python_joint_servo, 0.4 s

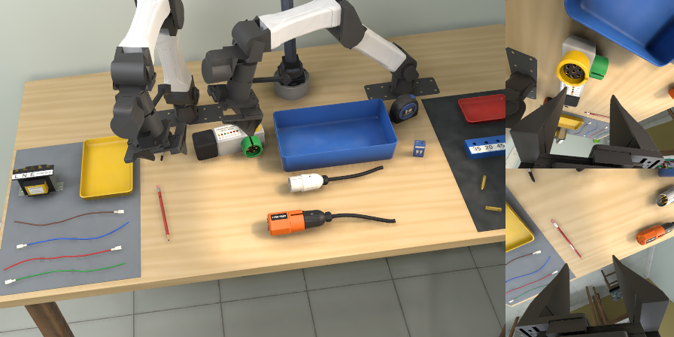R joints -14 6 87 78 76 -5, 350 -335 170, 21 19 -96, 12 97 22, 75. L joints 70 45 44 75 88 -6, 222 -147 109, 6 -27 -96, 97 23 0, 75. Camera 1383 -206 1250, -66 4 -75, 12 99 -6
right.servo_j([-0.244, 0.101, 1.524, 1.353, 1.335, -0.082])
right.gripper.move(0.075)
left.servo_j([1.220, 0.783, 0.774, 1.304, 1.534, -0.109])
left.gripper.move(0.075)

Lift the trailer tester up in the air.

right.servo_j([-0.270, 0.082, 1.532, 1.353, 1.313, -0.093])
left.servo_j([1.272, 0.948, 0.548, 1.358, 1.542, -0.117])
